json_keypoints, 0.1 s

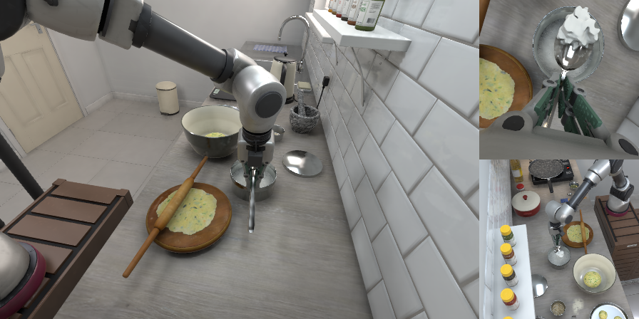R 785 239 108, 3 14 -99, 100 8 4, 9. Camera 798 -195 515, -9 77 -63, 99 16 5
{"arm": {"points": [781.9, 223.1, 226.7, 770.7, 238.2, 107.3, 799.6, 240.5, 108.4]}}

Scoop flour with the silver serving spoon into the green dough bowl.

{"arm": {"points": [780.1, 229.4, 249.3, 772.9, 243.1, 129.9, 793.1, 245.2, 130.7]}}
